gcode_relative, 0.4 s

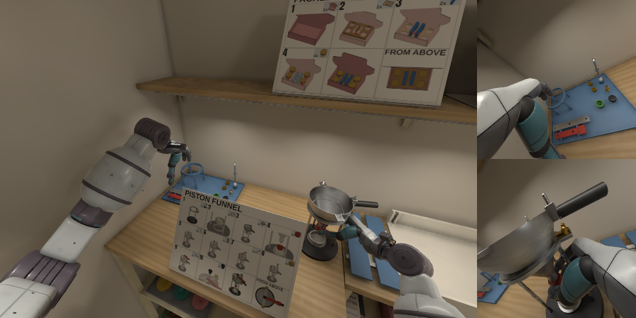R 646 -265 95, 24 85 -47, 96 -27 0, 26, tips 22 34 153, 30 83 155, 5 79 154. L 779 331 228, 0 7 -100, -100 3 1, 119, tips 22 30 142, 30 -146 143, 5 -146 144. Base. Camera 138 9 695, 85 9 -52, 10 -99 0

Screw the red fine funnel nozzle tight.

T1 G91 G1 X0.8 Y-1.9 Z0.6 A-0.1 B0.0 C14.2 S11.2
